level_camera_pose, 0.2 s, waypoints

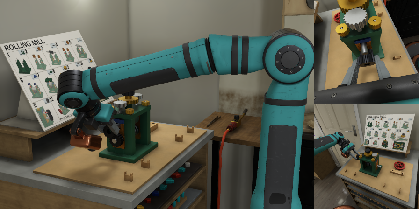R -147 452 1363, 33 70 63, 90 -3 -44, 38. Camera 576, 0 27 96, 100 0 0
R463613591533570563590497456038

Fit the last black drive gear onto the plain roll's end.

R464613592530571564590502456029
